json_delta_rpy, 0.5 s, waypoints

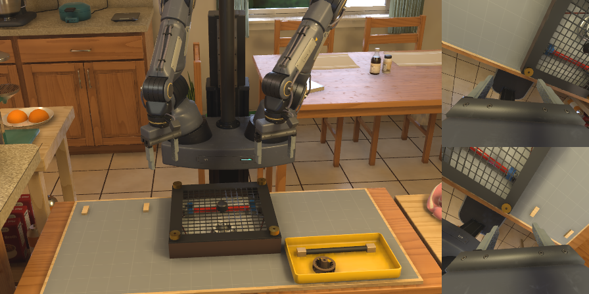R 356 -194 902, 0 0 -100, 65 -76 0, 72. L 335 139 902, 0 -1 -100, 36 -93 1, 95. Base. Camera 1688 1 1592, -90 -2 -44, -1 100 -2

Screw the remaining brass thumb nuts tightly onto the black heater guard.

{"right": {"position": {"x": -8.0, "y": -29.7, "z": 25.8}, "rotation": {"roll": -0.3, "pitch": 0.0, "yaw": 19.3}, "grip": 0.91}, "left": {"position": {"x": -10.5, "y": 27.4, "z": 27.2}, "rotation": {"roll": 0.2, "pitch": -0.2, "yaw": 19.6}, "grip": 0.90}}
